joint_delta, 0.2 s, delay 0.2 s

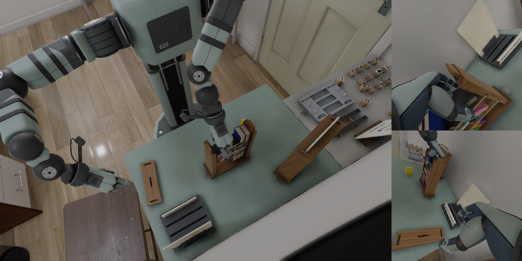R joints 116 82 64 97 56 -29 -96, 442 -363 220, -18 25 -95, 81 58 0, 38, tips 13 5 105, 13 74 105, 5 37 62, -8 34 56. L joints 130 -13 44 103 43 6 21, 496 -30 194, -2 1 -100, -100 1 2, 37, tips 13 -5 104, 13 -74 105, 5 -36 62, -8 -34 55. Torso joints 776. Base. Camera 748 -182 891, -44 14 -89, 46 88 -9

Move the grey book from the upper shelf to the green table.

Rt500500500i500500500m500500500r500500500 L499500500500500501499492t500494500i500505500m500500500r500500500 B500500500
